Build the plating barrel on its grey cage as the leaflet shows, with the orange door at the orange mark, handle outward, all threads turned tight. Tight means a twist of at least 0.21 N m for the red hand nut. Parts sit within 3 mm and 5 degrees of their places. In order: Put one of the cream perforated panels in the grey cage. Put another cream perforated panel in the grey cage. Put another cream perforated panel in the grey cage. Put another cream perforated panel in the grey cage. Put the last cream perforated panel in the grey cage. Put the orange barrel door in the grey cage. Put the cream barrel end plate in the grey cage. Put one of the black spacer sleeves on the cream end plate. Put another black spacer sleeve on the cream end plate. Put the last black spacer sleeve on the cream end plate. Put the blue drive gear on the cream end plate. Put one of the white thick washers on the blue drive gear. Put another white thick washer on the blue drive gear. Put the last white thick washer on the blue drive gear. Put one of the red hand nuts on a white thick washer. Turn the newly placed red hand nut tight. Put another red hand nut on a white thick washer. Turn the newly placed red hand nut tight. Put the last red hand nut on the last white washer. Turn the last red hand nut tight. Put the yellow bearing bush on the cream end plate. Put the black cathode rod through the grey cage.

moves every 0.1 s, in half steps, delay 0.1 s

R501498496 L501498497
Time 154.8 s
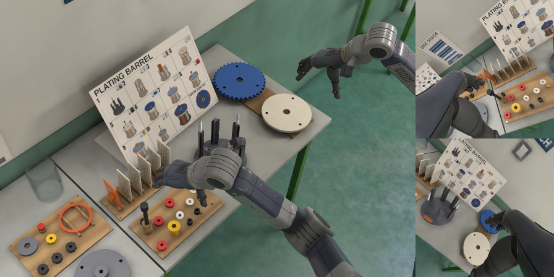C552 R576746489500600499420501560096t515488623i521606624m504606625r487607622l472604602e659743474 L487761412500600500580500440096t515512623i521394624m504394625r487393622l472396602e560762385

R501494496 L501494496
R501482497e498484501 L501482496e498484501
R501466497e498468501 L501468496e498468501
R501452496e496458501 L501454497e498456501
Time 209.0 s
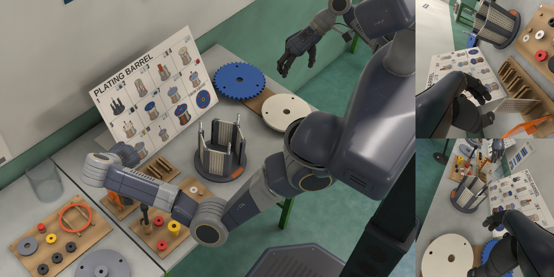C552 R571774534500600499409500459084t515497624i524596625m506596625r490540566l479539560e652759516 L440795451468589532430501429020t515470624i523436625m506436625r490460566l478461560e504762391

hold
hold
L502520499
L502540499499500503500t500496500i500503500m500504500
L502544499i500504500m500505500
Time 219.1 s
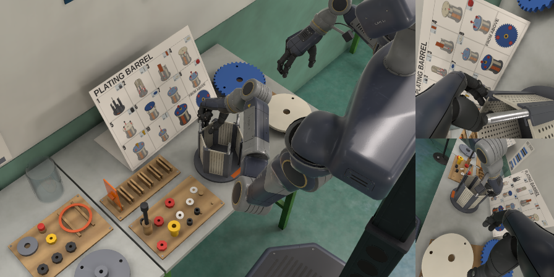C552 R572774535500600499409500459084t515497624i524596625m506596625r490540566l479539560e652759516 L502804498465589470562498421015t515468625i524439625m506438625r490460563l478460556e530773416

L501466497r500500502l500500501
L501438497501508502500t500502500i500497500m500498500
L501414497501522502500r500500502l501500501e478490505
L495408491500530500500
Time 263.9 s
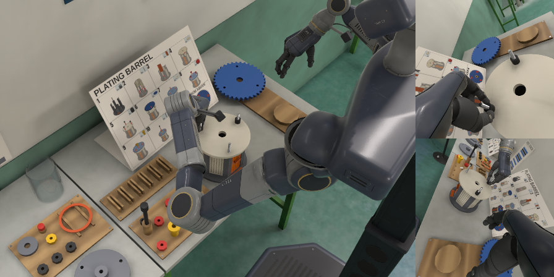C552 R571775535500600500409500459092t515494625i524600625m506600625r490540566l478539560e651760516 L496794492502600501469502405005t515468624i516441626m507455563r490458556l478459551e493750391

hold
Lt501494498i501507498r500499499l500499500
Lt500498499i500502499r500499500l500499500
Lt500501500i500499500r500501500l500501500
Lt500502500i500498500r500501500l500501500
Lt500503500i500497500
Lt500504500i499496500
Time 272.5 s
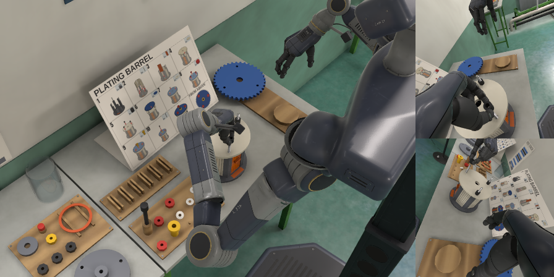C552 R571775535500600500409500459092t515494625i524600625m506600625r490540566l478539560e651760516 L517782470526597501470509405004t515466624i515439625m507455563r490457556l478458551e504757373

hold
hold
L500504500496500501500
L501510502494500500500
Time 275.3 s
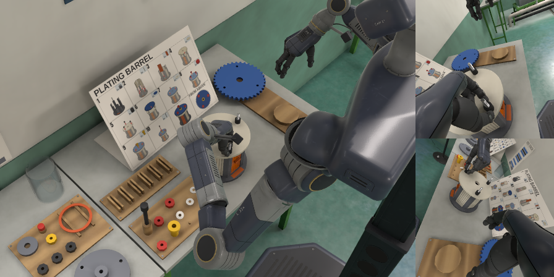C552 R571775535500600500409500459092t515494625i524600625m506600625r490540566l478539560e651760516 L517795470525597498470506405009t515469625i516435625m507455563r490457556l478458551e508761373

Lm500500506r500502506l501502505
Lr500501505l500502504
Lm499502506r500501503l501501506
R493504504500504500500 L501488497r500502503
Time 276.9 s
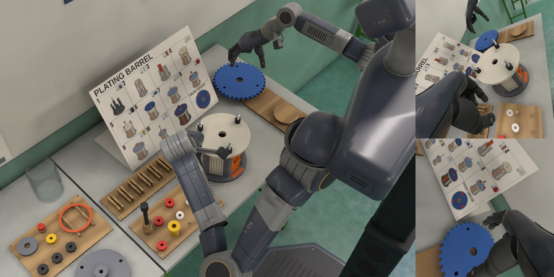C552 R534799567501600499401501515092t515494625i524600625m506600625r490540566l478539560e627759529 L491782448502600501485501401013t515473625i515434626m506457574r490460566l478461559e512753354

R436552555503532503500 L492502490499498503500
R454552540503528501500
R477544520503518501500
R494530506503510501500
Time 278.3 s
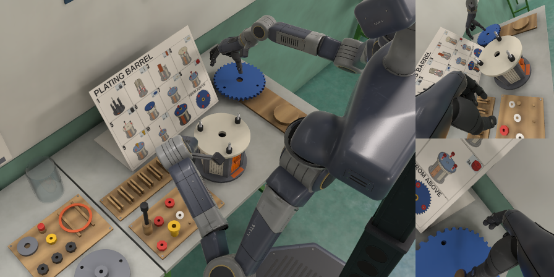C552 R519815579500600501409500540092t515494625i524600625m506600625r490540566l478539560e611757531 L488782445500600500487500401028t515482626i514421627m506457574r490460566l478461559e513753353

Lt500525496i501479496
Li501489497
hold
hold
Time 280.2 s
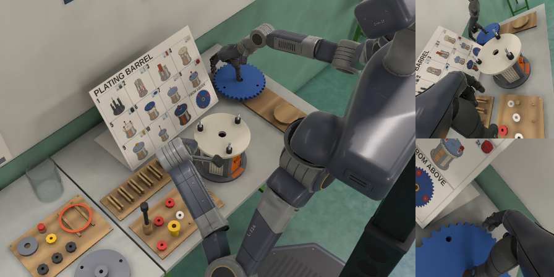C552 R519824579500600499409500541078t515499625i524592626m506593626r490540566l478539560e609758530 L488785445500600500487500401042t515490617i515410625m506457574r490460566l478461559e514754353

Rt500504501 Lt501491492i501510483
R503504497t500517501i499492500m500493499r500500498l501500498 Lt500497497i501509491
Rt501528500i498485501m500486499r500500497l501500497 Lt501495499i501504497
Rt501532498i498484500m500485498 Li501505500
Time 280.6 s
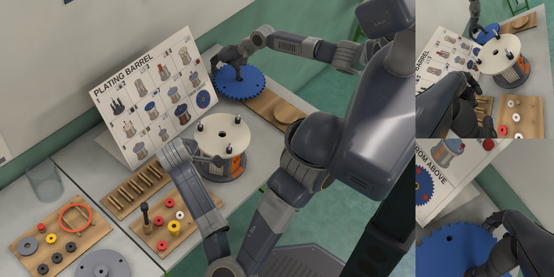C552 R519825579500600500409500541077t515500625i524592625m506592625r490540565l479539559e608758530 L488785445500600500487500401026t516481607i516424608m506457574r490460566l478461559e514754353

Rt501533498i499483500m500484498r500500497l501500497 Lt500498499i500502499
Rr500500497 Lt500495499i501506498m500500498r500500498l500500498
Rl500500498 Lt500502500i500502500m500499500r500500501l501500500
Rr500500497l500500498 Lt500497500i501506499m500500499r500500499l501500499
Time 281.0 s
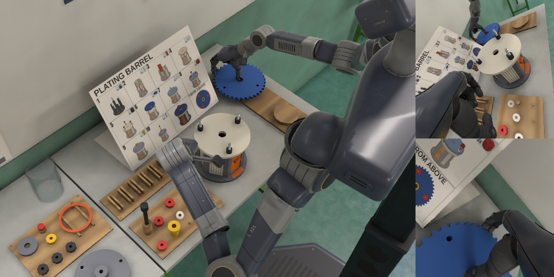C552 R519825579500600500409500541075t515501625i524591625m506591625r490540561l479539555e608758530 L488785445500600500487500401019t516476606i517429606m506457573r490460565l478461558e514754353

Lt500501500i499499501m500500501r500500501l500500501
Rr500501497l500501498 Li500498501m500500501
Lt500502500
R503492497500498500500
R503472497500496500500t502533498r500501498l500501498
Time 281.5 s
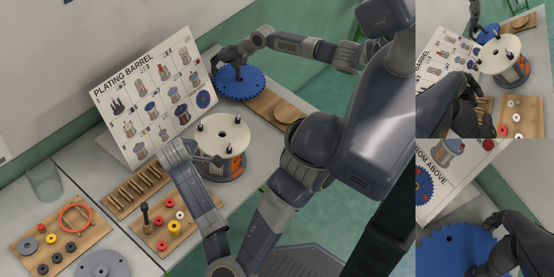C552 R519825579500600500409500541075t515501625i524591625m506591625r490541558l479540553e608758530 L488785445500600500487500401020t516477606i517429608m506456574r490460566l478461559e514754353

R502442499500490500500 L503498501
R502414499500482500500t502526495i499488499m500488499r500501499
R501398496500476500500t498479501i501510500m500510502r500499507l500498506
R502396493500474500500e509464533
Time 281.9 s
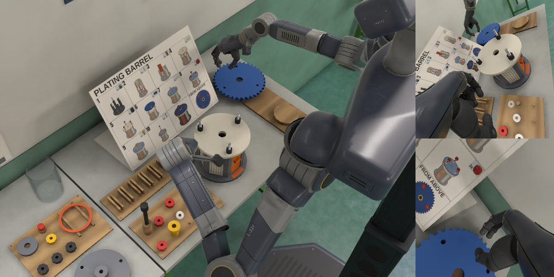C552 R519811579500600500405500532025t517534622i523574625m506574623r490541556l478541551e611756532 L488785446500600500487500401021t516478606i517429608m506456574r490460566l478461559e514754353

R503434495500484500500
R501476497i500504500
Rr500500502l501500502
hold
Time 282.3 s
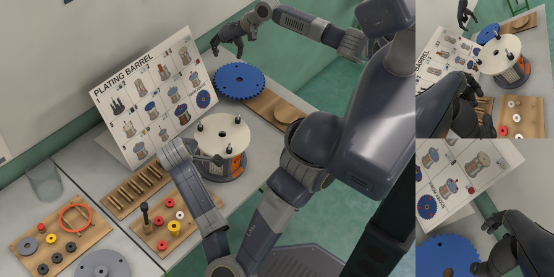C552 R519799578500600500403499523064t515508625i524586625m506587625r490540563l478539557e613752537 L488785446500600500487500401021t516478606i517429608m506456574r490460566l478461559e514754353

Rt500498500i500502500m500502500r500500502
R502510499500504500500t500490500i500510500m500510500l500500501
R502528499500510500500t500487500i500513500m500513500
R502550499500516500500
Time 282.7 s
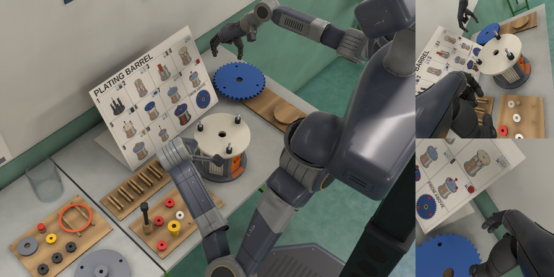C552 R519801578500600500403500525076t514501625i524593626m506593625r490540565l479539559e613752536 L488785446500600500487500401021t516478606i517429608m506456574r490460566l478461559e514754353

R501564502500520500500
R500558500500518500500i500501500
R502542499500512500500
R502522499502506499500
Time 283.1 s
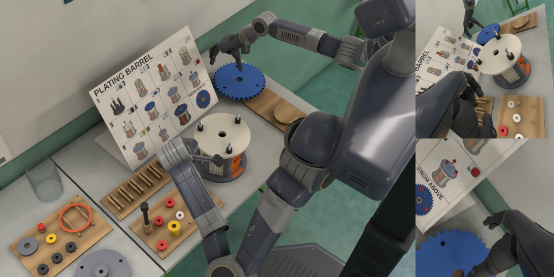C552 R519814579500600499407500537092t514494625i524600625m506600625r490540566l479539559e611756533 L488785446500600500487500401021t516478606i517429608m506456574r490460566l478461559e514754353

hold
hold
hold
hold
R502516499
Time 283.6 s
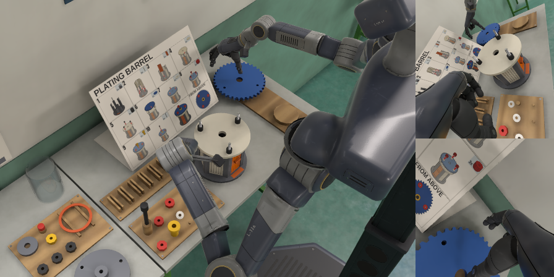C552 R519816579500600500408500539091t514494625i524600626m506600625r490540566l479539559e611757532 L488785446500600500487500401021t516478606i517429608m506456574r490460566l478461559e514754353

R502532499
R503536497501502502500
R501530497
R501526497500500500500
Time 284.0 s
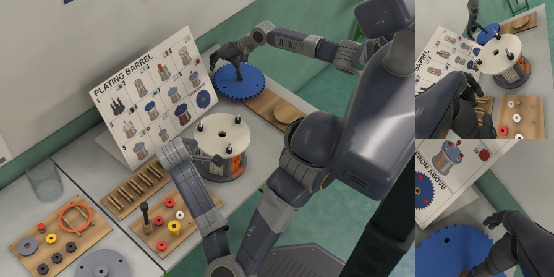C552 R519822579500600500408500540091t514494625i524600626m506600625r490540566l479539559e610758530 L488785446500600500487500401021t516478606i517429608m506456574r490460566l478461559e514754353

R502520499
R504510499
hold
hold
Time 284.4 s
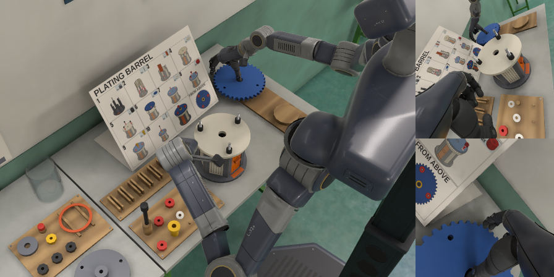C552 R519826579500600500408500539091t514494625i524600626m506600625r490540566l479539559e608759529 L488785446500600500487500401021t516478606i517429608m506456574r490460566l478461559e514754353

Rt501506500i500492500m500492500
Rt501510500i500488500m500488500
Ri500489500m500488500
Ri500503500m500495500
Rt500506501i500499500m500498500
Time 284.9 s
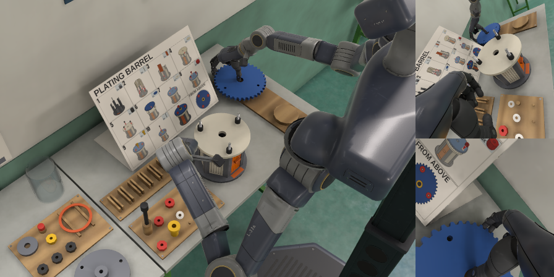C552 R519826579500600500408500539078t515498624i524591626m506591625r490540566l479539559e608759529 L488785446500600500487500401021t516478606i517429608m506456574r490460566l478461559e514754353

Rt500518501i499492500m500493499r500500498l500501498
Rt501530500i499485500m500487498r500500497l501500497
Rt501533499i499486500m500485498l501501497
Rt501534498i499485500m500484498r500500497l501501497
Rr500500497
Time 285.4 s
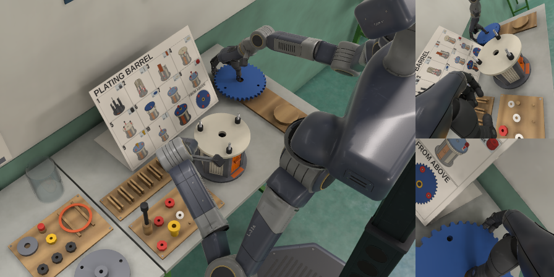C552 R519826579500600500408500539076t515500625i524591625m506590625r490540563l479540556e608759529 L488785446500600500487500401021t516478606i517429608m506456574r490460566l478461559e514754353

Rl500500498
Rr500500497l500500498
hold
R500488500501498502500r499501497l500501498
R500468500501496502500e508490512
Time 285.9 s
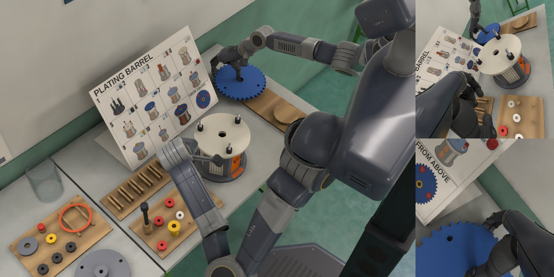C552 R519826579500600500408500539075t515500625i524591626m506590625r491540559l479540554e608759530 L488785446500600500487500401021t516478606i517429608m506456574r490460566l478461559e514754353

R502440499500490500500
R504414499500484500500t502532498i499484500r500501499l500501499
R500400487500478500500
R497400467499472498500
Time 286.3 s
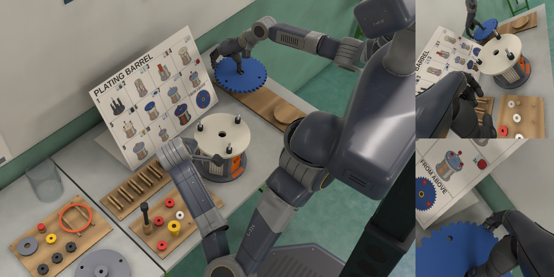C552 R519817579500600500406500534075t515500625i524591625m506591625r490541557l478541552e611756532 L488785446500600500487500401021t516478606i517429608m506456574r490460566l478461559e514754353

R494414443499470498500r500501499l500500499e510480518
R488438420499472498500e509490508
R487456403499472498500e504500501
R484464396497472499500e499504496
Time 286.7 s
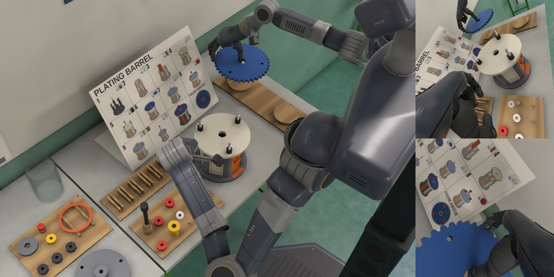C552 R517798570499600501401499515075t515500625i524591626m507591625r490542556l478542551e614753535 L488785446500600500487500401021t516478606i517429608m506456574r490460566l478461559e514754353

R484466396498472501500e495504497
R484468396500472500500e489502497
R487470397499474498500e485498499
R487468397497474499500e480496503
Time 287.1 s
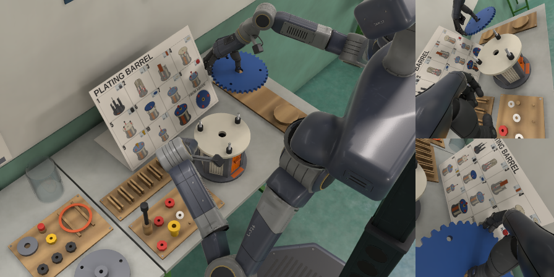C552 R514789545499600501400499491075t515500625i524591626m507591625r490542556l478542551e614755534 L488785446500600500487500401021t516478606i517429608m506456574r490460566l478461559e514754353

R487468397497474499500e474494504
R485468398500474500500e468492504
R485468398500474500500e463488504
R487468397500472500500
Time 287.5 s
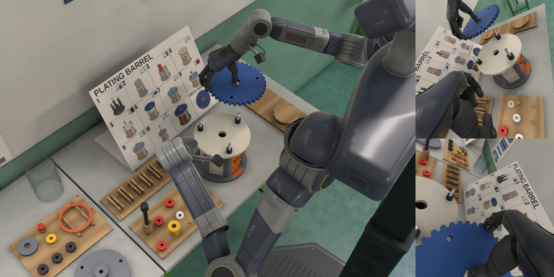C552 R510783523499600500404499472075t515500625i524591626m507591625r490542556l478542551e609754535 L488785446500600500487500401021t516478606i517429608m506456574r490460566l478461559e514754353

R487466399499472498500
R487466399499474498500
R485468398500474500500
R485472398500472500500e439478495
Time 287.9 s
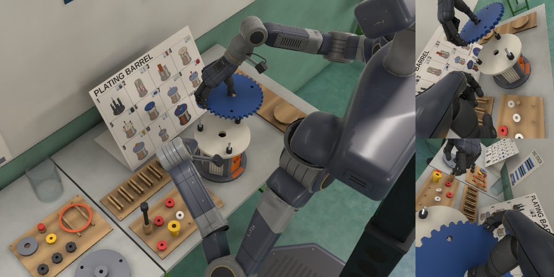C552 R507776501500600500412500452075t515500625i524591626m507591625r490542556l478542551e599751535 L488785446500600500487500401021t516478606i517429608m506456574r490460566l478461559e514754353

R488492407500472500500e448484490
R492526425500470500500e465502482
R496546451498474501500e481514481
R499544479500484500500
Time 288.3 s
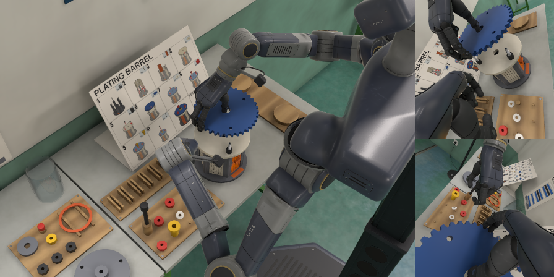C552 R504774482499600500423500437075t515500625i524591626m507591625r490542556l478542551e588749532 L488785446500600500487500401021t516478606i517429608m506456574r490460566l478461559e514754353

R503530497500492500500
R504512501
hold
hold
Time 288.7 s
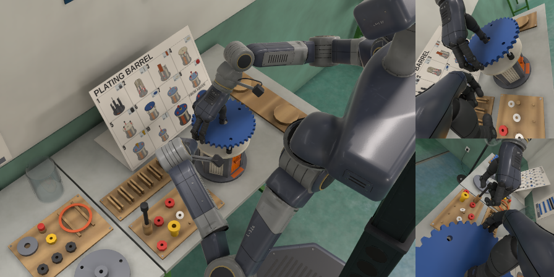C552 R503783478500600500430499428075t515500625i524591626m507591625r490542556l478542551e588751530 L488785446500600500487500401021t516478606i517429608m506456574r490460566l478461559e514754353

hold
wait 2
R503496503
hold
hold
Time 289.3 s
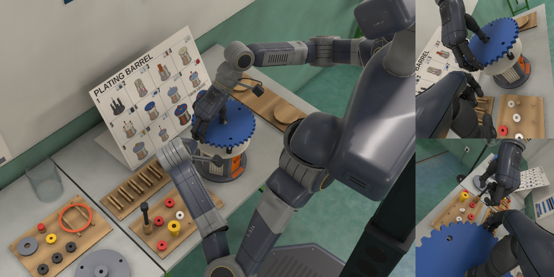C552 R503783478499600500430499428075t515500625i524591626m507591625r490542556l478542551e588751530 L488785446500600500487500401021t516478606i517429608m506456574r490460566l478461559e514754353

hold
R501506497501500497500
R499514498503500497500
R501514497
R503508497
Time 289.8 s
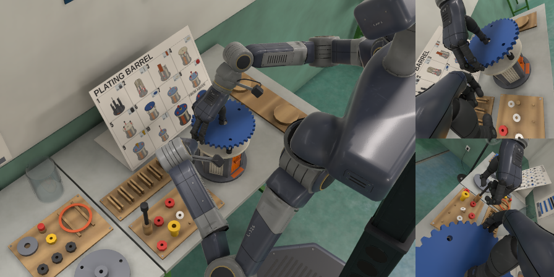C552 R503784478501600500430501429075t515500625i524591626m507591625r490542556l478542551e588751529 L488785446500600500487500401021t516478606i517429608m506456574r490460566l478461559e514754353

R504506499
R503506501
R503504501
hold
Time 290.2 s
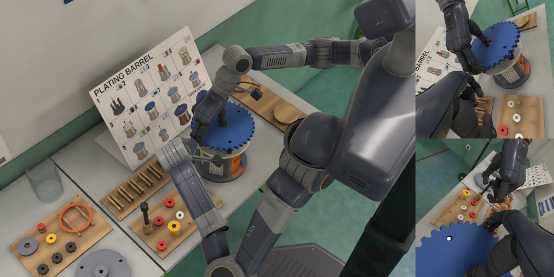C552 R503786478500600501430501428075t515500625i524591626m507591625r490542556l478542551e588752529 L488785446500600500487500401021t516478606i517429608m506456574r490460566l478461559e514754353

R504498499
hold
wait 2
R502510499
R502522499
